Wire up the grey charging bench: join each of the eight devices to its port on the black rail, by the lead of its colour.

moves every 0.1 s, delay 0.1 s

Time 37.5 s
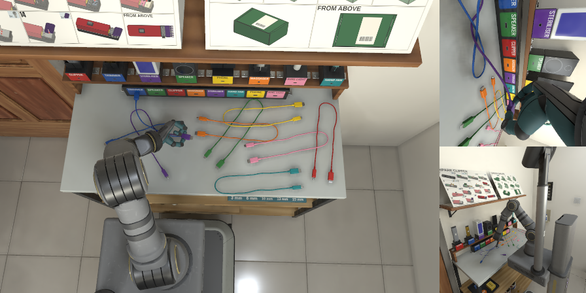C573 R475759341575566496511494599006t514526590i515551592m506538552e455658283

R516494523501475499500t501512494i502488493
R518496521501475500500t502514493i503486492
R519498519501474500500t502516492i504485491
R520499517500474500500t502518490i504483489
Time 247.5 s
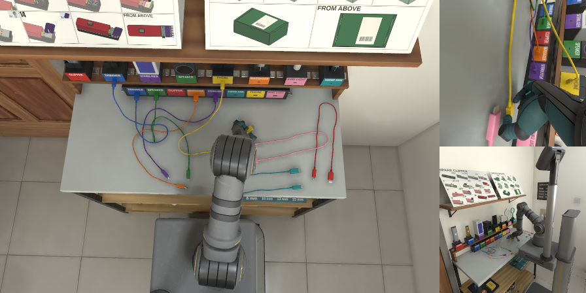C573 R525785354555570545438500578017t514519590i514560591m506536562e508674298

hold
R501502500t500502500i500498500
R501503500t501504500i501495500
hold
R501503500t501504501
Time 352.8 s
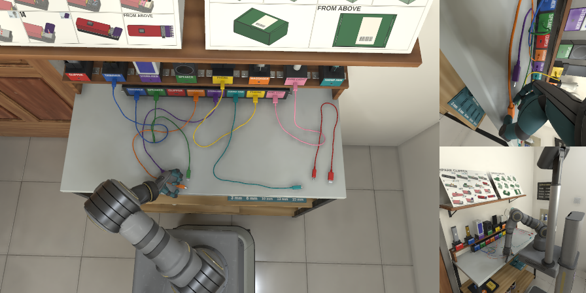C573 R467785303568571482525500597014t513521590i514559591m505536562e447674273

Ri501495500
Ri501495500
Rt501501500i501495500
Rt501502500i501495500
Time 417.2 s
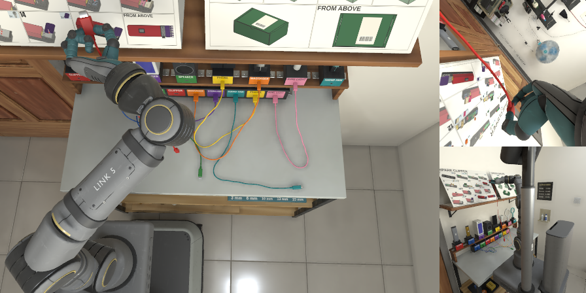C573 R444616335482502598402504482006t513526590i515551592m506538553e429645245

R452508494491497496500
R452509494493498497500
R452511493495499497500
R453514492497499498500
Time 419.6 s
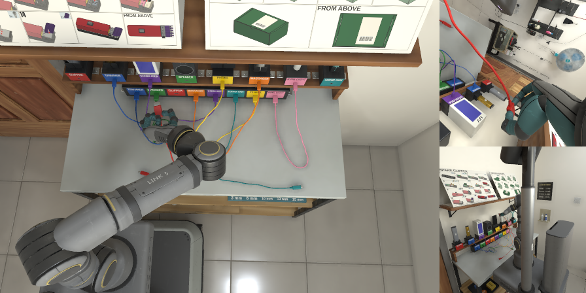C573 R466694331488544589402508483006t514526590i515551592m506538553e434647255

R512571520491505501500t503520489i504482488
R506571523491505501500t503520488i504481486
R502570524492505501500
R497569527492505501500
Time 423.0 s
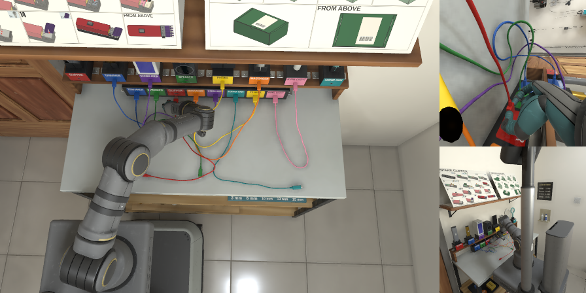C573 R461778377499574567400499500006t515526590i515551592m506538553e446694302

R500500503500500500500
hold
hold
hold
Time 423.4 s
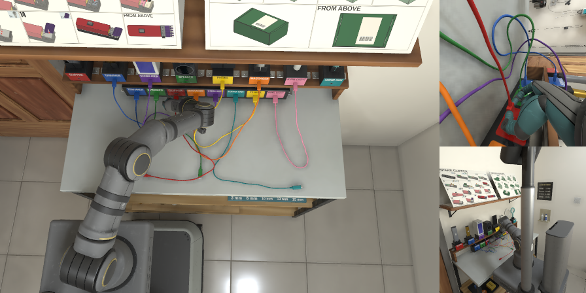C573 R461778378499574567400499499006t515526590i515551592m506538553e446694303

hold
hold
hold
R500500500499500500500
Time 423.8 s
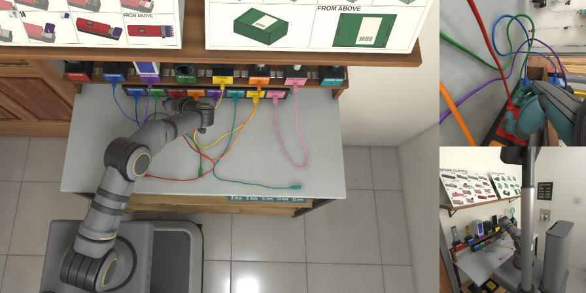C573 R461778378499574567400499500006t515526590i515551592m506538553e446694303

hold
hold
R500499501
R500499502
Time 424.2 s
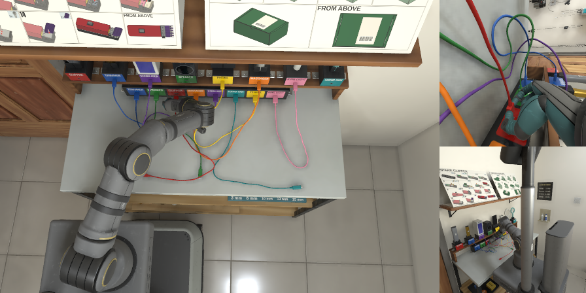C573 R461778378499575566400499500006t515526590i515551592m506538553e446694303

R500500503
R500500503
R500500503
R500499503
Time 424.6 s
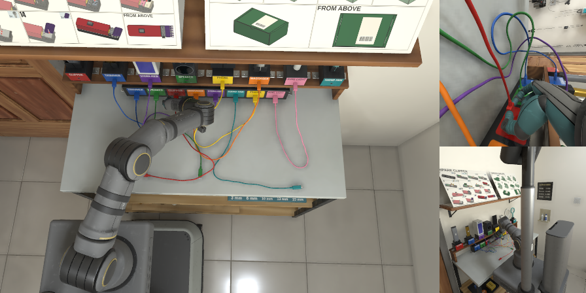C573 R461778379499575566400499499006t515526590i515551592m506538553e446695303

hold
R500500502t500512494i502488493
Rt501514493i503487492
Rt501516492i503485490
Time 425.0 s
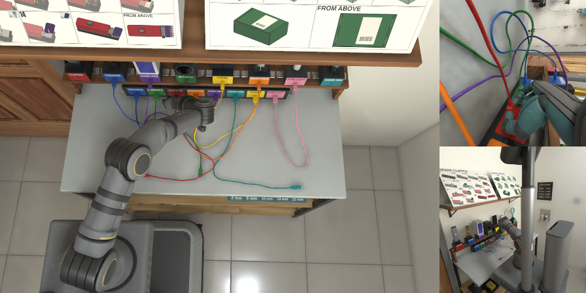C573 R461778380499575566400499500006t515526590i515551592m506538553e446696303

Rt502518491i504483489
Rt502520489i504482487
Rt502520488i504481486
hold
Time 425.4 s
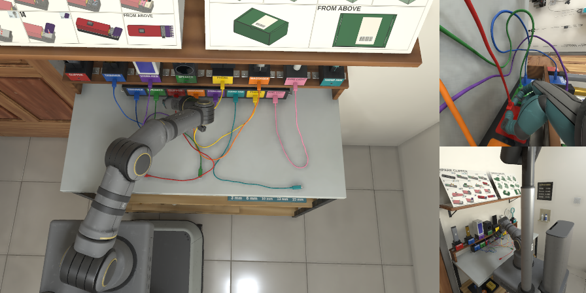C573 R461778380499575566400499500006t515526590i515551592m506538553e447696303

hold
Rt502522487i505479485
R500499501t502523486i505479484
Rt502523485i505478483
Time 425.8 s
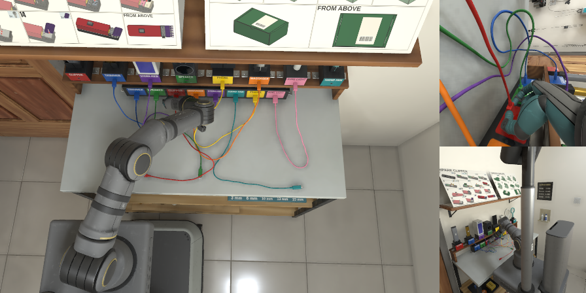C573 R461778380499575566400499500006t515526590i515551592m506538553e446696303

R500500501500499500500
R501500502500494498500
R502500503500489497500
R502500504500490498500
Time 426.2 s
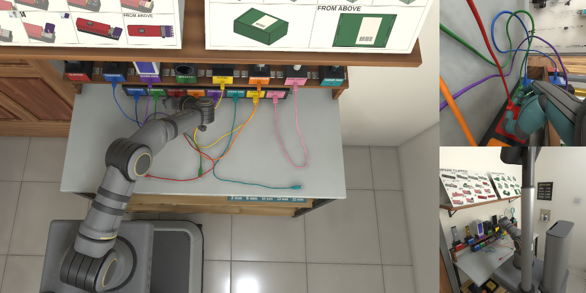C573 R461778380497575566400501495006t515526590i515551592m506538553e447698303

R501500503500497500500
R498500503500511503500
R495500504500522505500
R496500503500519505500
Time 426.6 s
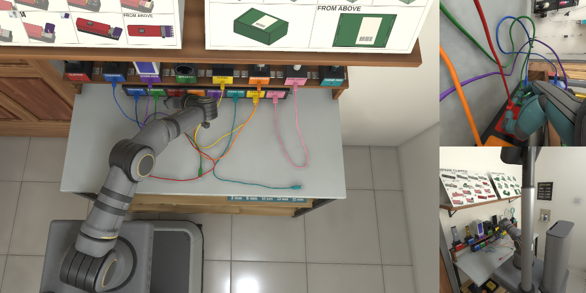C573 R461778381498575566400499498006t515526590i516551592m506538553e446696303

R498500503500508502500
R502500503500490498500
R504500503500479494500
R504501503500481495500
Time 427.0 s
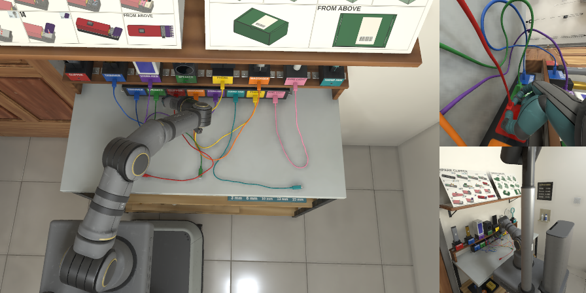C573 R461778381500575567400498501006t515526590i516551592m506538553e447697303

R501501503500492498500
R498500503500510502500
R495500503500521506500
R496500503500519505500
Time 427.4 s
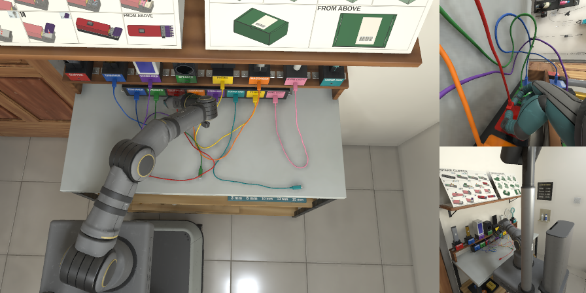C573 R461778381498575567400500498006t515526590i516551592m506538553e446696303

R498500503500508502500
R502500503500490497500
R504500503500479494500
R504501503500481495500
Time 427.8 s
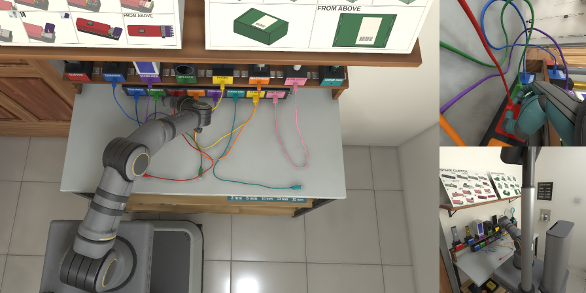C573 R461778381500574567400499501006t515526590i516551592m506538553e447697303

R501501503500492498500
R498500503500509503500
R496500503500521506500
R496500503500519505500
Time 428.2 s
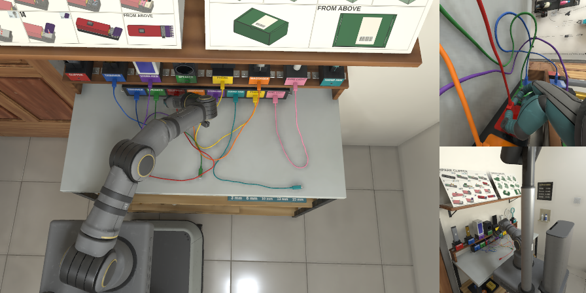C573 R461778382498574567400500497006t516527590i516551592m506538553e447696303

R498500503
R500500503500497499500
R501500503500490497500
R501500503500490497500
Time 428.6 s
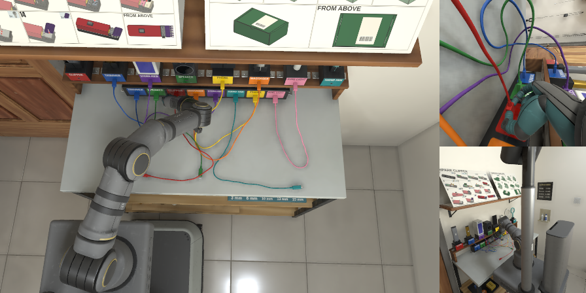C573 R461778382502574567400497506006t515526590i516551592m506538553e446696303

R501500503
hold
hold
R500500501
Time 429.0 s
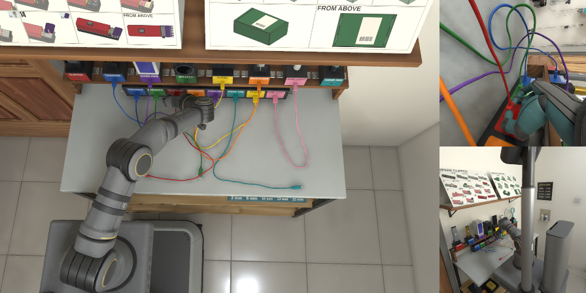C573 R461778382499574567400500499006t516526590i516551592m506538553e447697303

R500499499
hold
hold
R500499499t501522486i504479485
Rt500518489i503483488m500500499
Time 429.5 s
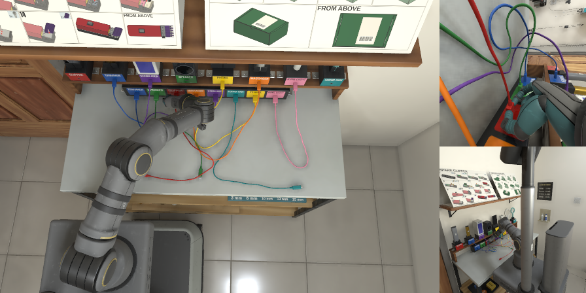C573 R461778382499574567400499500006t515526591i515551592m506538553e447696303

Rt499514493i502486492
Rt500507496i501493496
Rt501500500i499500500m500500501
Rt500499500i498501500m500500501
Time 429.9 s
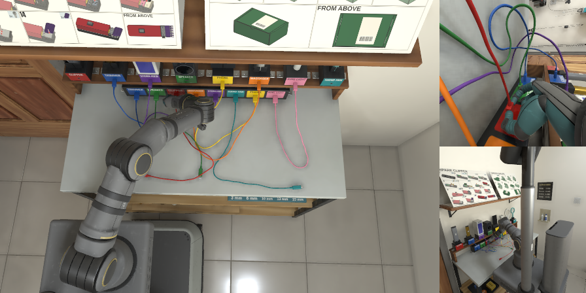C573 R461778381499574567400499500006t515526590i516551592m506538552e447696303

Rt500498500i499502500
Rt500498500i500502500
Rt500497500i500503500
Rt499493501i499508500m500499503
Rt499495500i499507499m500500505
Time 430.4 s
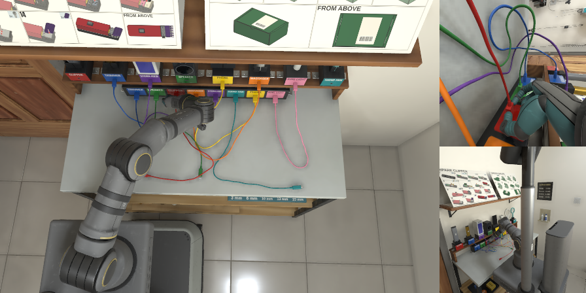C573 R461778381499574567400499499011t515523591i515555592m506538553e447696303

Ri499504499m500500505
Rm500500505
R500494493m500499504
R500484481m500499504
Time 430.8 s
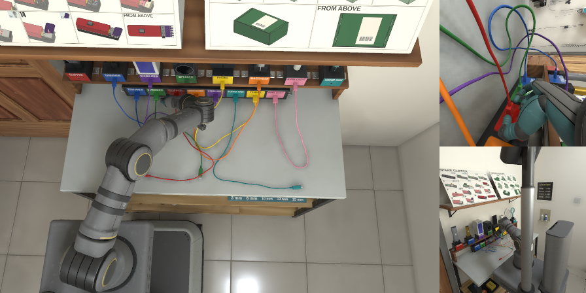C573 R461778381499574567400499500018t514518591i514560591m506538559e447695303

R500472468499501501500
R499463458498501502500
R499462456496505506500
R498467460492511512500
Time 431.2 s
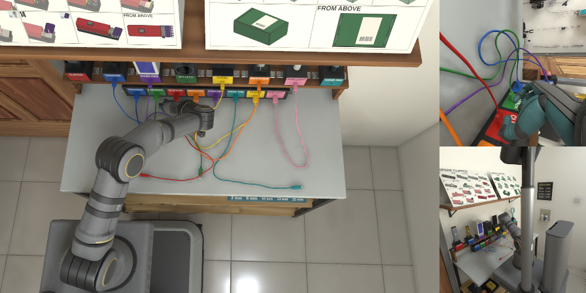C573 R461767369499575566400498501018t514518591i514560591m506537562e444678297

R499473467488516517500
R499477471486517519500
R499480473485517519500
R497483474485517520500
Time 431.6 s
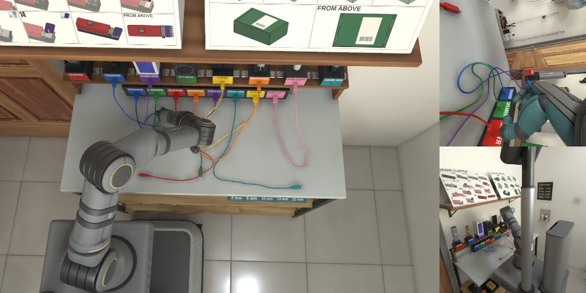C573 R460757356495583555405479523018t514518591i514560591m506537562e443669290

R496487474485517520500
R495490474485517520500
R494493474485517519500
R493495474485517519500
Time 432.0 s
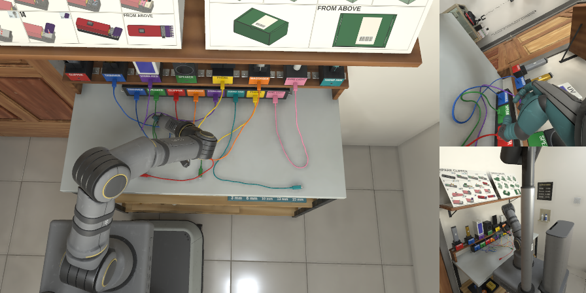C573 R458752345483590540421464549018t514518591i514560591m506537562e442664285

R491498474484517519500
R490501474484516519500
R489504475484516519500
R490506475484516519500
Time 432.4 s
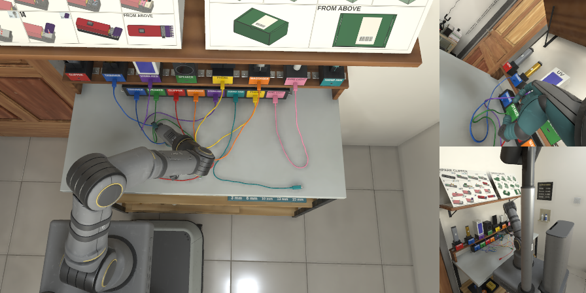C573 R454752334468591526444459572018t514518591i514560591m506537562e442660282

R490509475483516518500
R490512476483516518500
R491515477483516517500
R493519478483516517500
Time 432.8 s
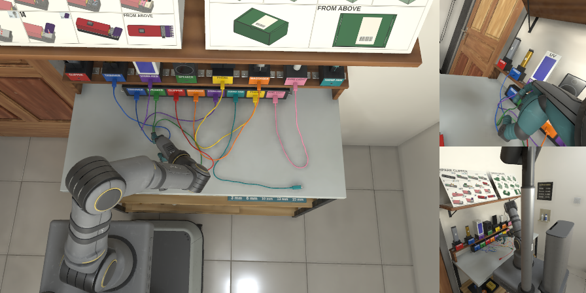C573 R450756325451586516471467590018t514518591i514560591m506537562e443660281

R495523479482517517500
R497527481482517517500
R498529483483516516500
R499530485485515515500
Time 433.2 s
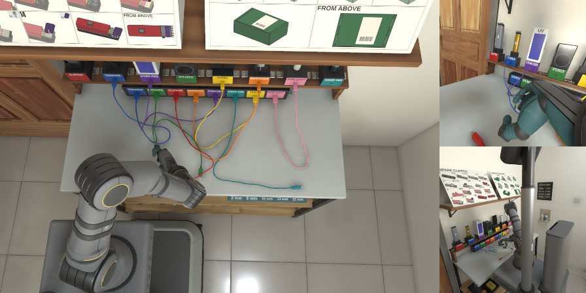C573 R448764316435576509498486599018t514518591i514560591m506537562e447666285

R500528487489512511500e512523515
R500525488494507506500
R500518492497503502500
R500509496
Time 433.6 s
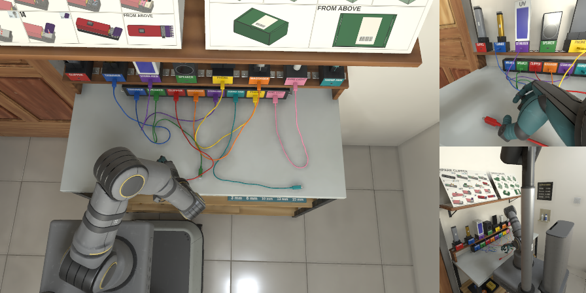C573 R447775311427568510513500599018t514518591i514560591m506537562e451674290

hold
hold
hold
R493504502
R485508503
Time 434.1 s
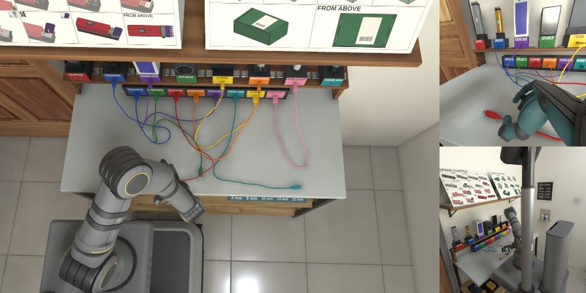C573 R447776311427568509513500599018t514518591i514560591m506537562e451674290

R478512503500499500500
R477514503
R480516503
R485517502
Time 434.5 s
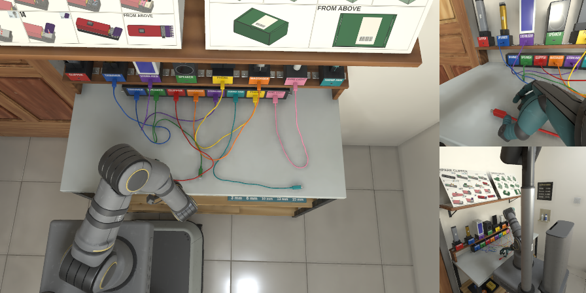C573 R439781312427568509512500599018t514518591i514560591m506537562e450678293

R491515502
R496512501
R498507501
R499503500499500499500
